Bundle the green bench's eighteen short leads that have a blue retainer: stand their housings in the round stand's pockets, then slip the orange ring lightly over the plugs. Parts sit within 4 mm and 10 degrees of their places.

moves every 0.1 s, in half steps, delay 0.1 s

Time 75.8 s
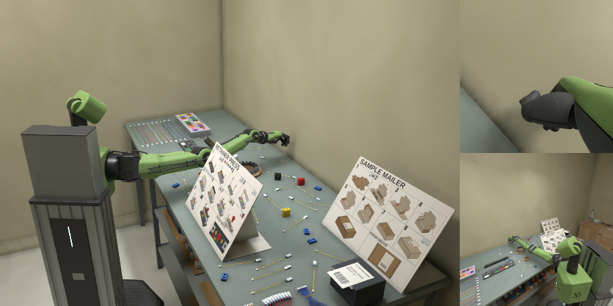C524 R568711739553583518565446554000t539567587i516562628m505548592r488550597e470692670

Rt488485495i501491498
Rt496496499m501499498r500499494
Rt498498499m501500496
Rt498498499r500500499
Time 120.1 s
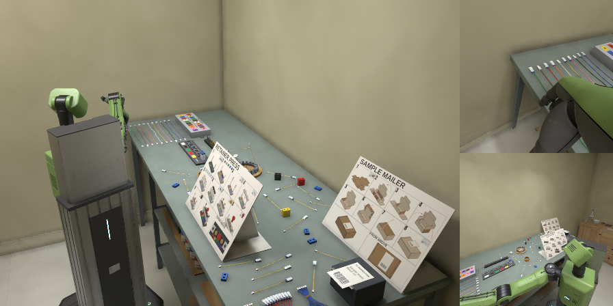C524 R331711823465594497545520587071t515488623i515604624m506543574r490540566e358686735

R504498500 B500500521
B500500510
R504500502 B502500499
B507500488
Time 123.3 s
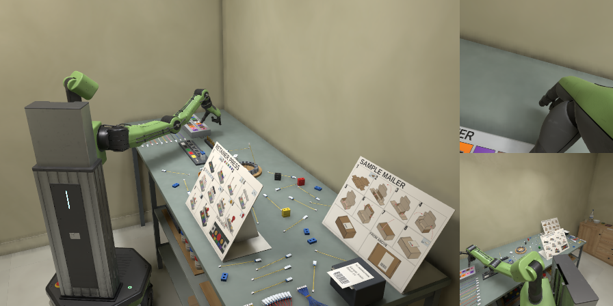C524 R473711837474594524595520524071t515488623i515604624m506543574r490540566e423685760

hold
hold
R508474494503494490500t500503501i500496501 B500500500
R521448484505490478500t500511501i500488501
R548440467508492468500i500488501
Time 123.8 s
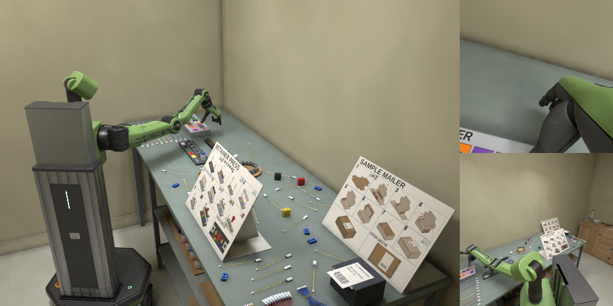C524 R473709836477594525595517525070t515488623i515603625m506543574r490540566e424686759

R573448456512496461500t500512500i500492499
R592460449513502456500t500509496i500491490
R599472444512504455500t500511490i500489484
R601478441513506453500t500513483i501489483
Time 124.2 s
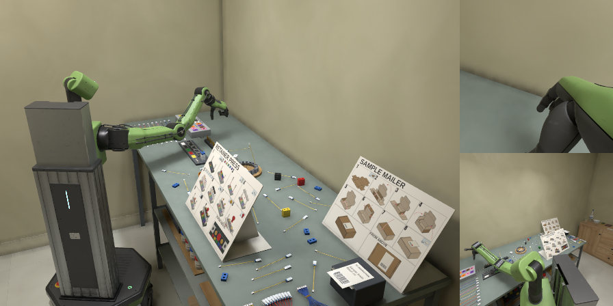C524 R489698828502595532595488528048t516503624i515588624m506543574r490540566e431694752

R598478439511506452500i501491490
R595476436511504449500t501511491i502490497
R589474437511500449500t501510497
R577470439509496448500t501510499
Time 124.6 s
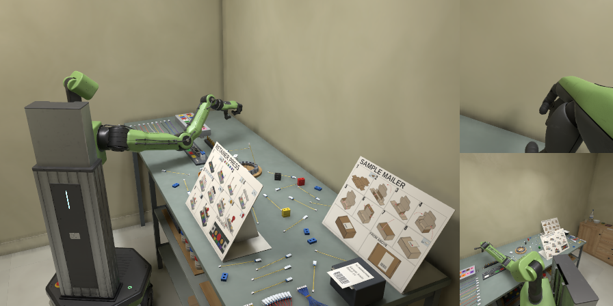C524 R511693815536585538586454522027t516516608i516574608m506543574r490540566e441702736

R566468443507490448500t500502499i500496499
R551470451501482449500i500497500
R538474461498474452500t500499500
R520482473495468459500t500503500i500499500
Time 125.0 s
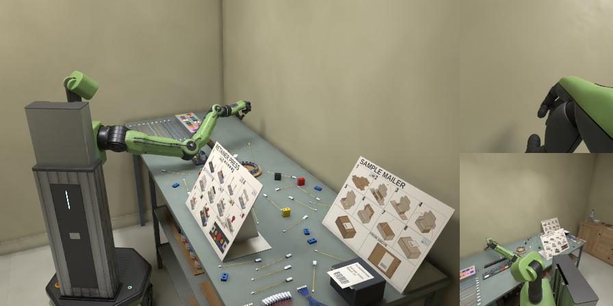C524 R527686804562564545560424525017t517524606i517568608m506543574r490540566e450703715

R505492481490462465500t500503500
R493506489483458473500t500501499i500498499m500500499r500500499
R486520491477456481500t501502500i499500500m500501500r500501500
R482534490472454490500t500501500i500498500m500500499r500500499
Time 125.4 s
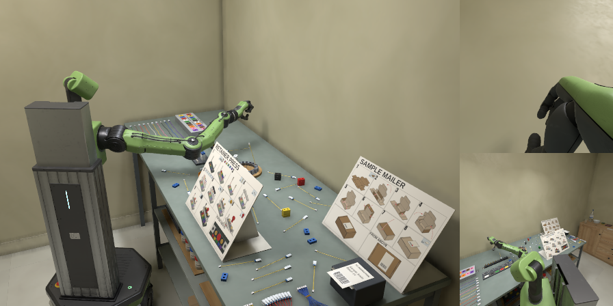C524 R529683800563551558530415543015t517526606i517567608m506543574r490540566e456692698

R479542488469456500500i500499500m500500498r500500499
R480550483465460507500i500501500m500500501r500500501
R480554478460466514500i500501500r500500501
R486556470456472518500
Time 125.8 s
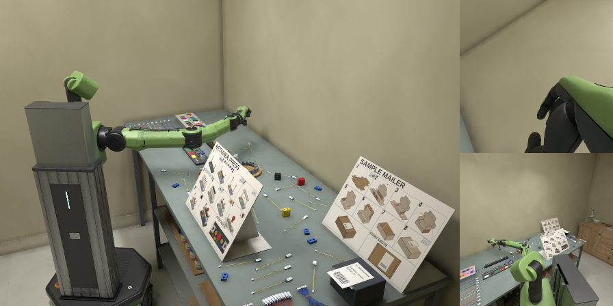C524 R525693797545564563510427567013t517527606i517566608m506543572r490540565e457676693

R491554461454478521500
R499550455454486524500
R504544449453496526500
R511534446452504523500
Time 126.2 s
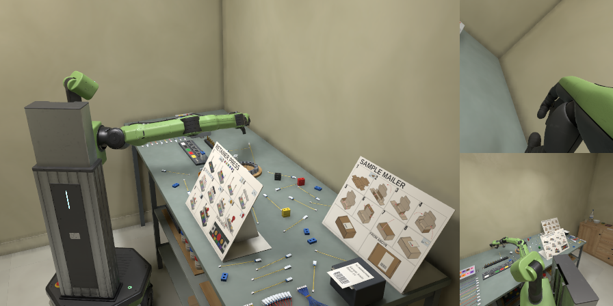C524 R522705788524586544506453588014t517527606i517567608m506544574r490540566e456664701

R515524445455510520500
R516512453462514515500
R515504463471516510500
R509500479483510504500
